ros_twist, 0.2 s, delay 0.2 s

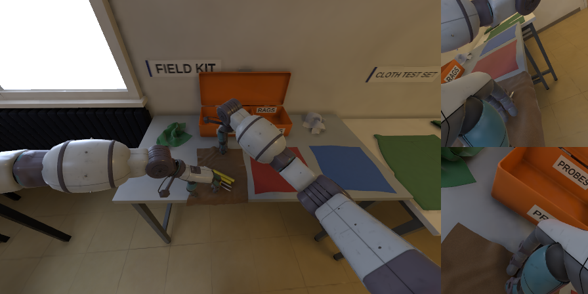R 776 -13 844, -39 1 -92, 92 1 -39, 5, tips 22 45 153, 30 71 155, 6 71 154. L 536 64 844, 1 -7 -100, -28 96 -7, 61, tips 21 -17 153, 30 -98 155, 6 -98 154. Base. Head 0 45. Camera 195 0 1448, 71 0 -71, 0 -100 0

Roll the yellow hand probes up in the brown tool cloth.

right_twist: {linear: {x: 0.000, y: 0.000, z: 0.000}, angular: {x: 0.00, y: 0.00, z: 0.00}}
right_gripper: {position: 0.007}
right_thumb: {thumb_x: 0.000, thumb_y: 0.000, thumb_z: 0.000}
right_index: {index_x: 0.000, index_y: 0.000, index_z: 0.000}
right_middle: {middle_x: 0.000, middle_y: 0.000, middle_z: 0.000}
left_twist: {linear: {x: 0.004, y: -0.009, z: -0.004}, angular: {x: 0.03, y: 0.01, z: 0.11}}
left_gripper: {position: 0.070}
left_thumb: {thumb_x: 0.001, thumb_y: 0.010, thumb_z: 0.000}
left_index: {index_x: 0.000, index_y: -0.005, index_z: 0.000}
left_middle: {middle_x: 0.000, middle_y: -0.006, middle_z: 0.000}
cmd_vel: {linear: {x: 0.000, y: 0.000}, angular: {z: 0.00}}
head: {pan: 0.00, tilt: 0.00}
